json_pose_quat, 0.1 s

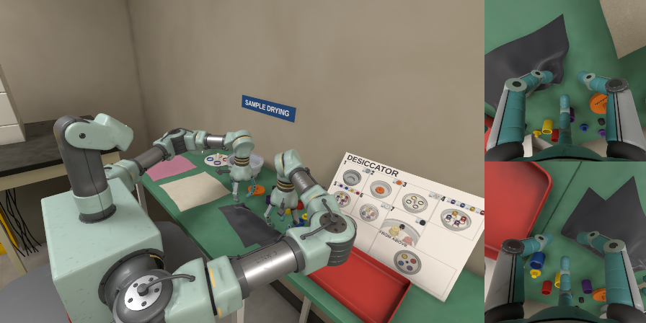R 535 -96 56, 0 0 -100, -7 100 0, 44, tips 0 -31 147, 26 15 147, -26 15 146. L 534 127 56, 0 0 -100, 5 100 0, 44, tips 0 30 147, 26 -15 146, -26 -15 146. Base. Camera -9 -499 616, 59 68 -44, 76 -65 3
{"right": {"position": [0.535, -0.096, 0.056], "rotation": [0.001, -0.033, 0.999, 0.000], "gripper": 0.044, "thumb": [0.000, -0.031, 0.147], "index": [0.026, 0.015, 0.147], "middle": [-0.026, 0.015, 0.146]}, "left": {"position": [0.534, 0.127, 0.056], "rotation": [0.001, -0.027, -1.000, -0.001], "gripper": 0.044, "thumb": [0.000, 0.030, 0.147], "index": [0.026, -0.015, 0.146], "middle": [-0.026, -0.015, 0.146]}, "base": [0.000, 0.000, 0.000]}

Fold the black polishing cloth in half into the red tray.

{"right": {"position": [0.528, -0.094, 0.073], "rotation": [0.001, -0.094, 0.996, 0.000], "gripper": 0.045, "thumb": [0.000, -0.030, 0.147], "index": [0.025, 0.015, 0.147], "middle": [-0.027, 0.015, 0.147]}, "left": {"position": [0.528, 0.128, 0.072], "rotation": [0.000, -0.088, -0.996, 0.003], "index": [0.026, -0.016, 0.147], "middle": [-0.026, -0.016, 0.146]}}
